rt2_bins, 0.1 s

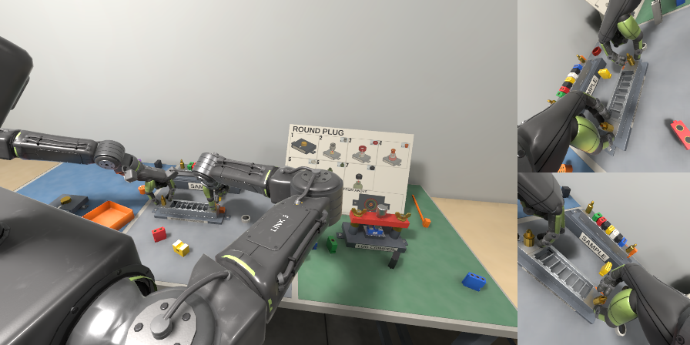R 515 41 948, 0 0 -100, 92 39 0, 23, tips 15 28 124, 24 66 125, 7 66 125, -10 40 66, -21 39 59. L 468 210 947, 0 -1 -100, -88 47 -1, 24, tips 15 -27 124, 24 -66 125, 7 -66 125, -10 -40 66, -21 -39 60. Base. Camera -27 -326 1463, 79 31 -52, 37 -93 2

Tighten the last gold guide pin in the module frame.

0 128 128 128 129 128 156 194 128 128 128 128 128 128 128 128 128 128 128 128 128 128 128 128 128 129 128 127 156 192 128 128 128 128 128 128 128 128 128 128 128 128 128 128 128 128 128 128
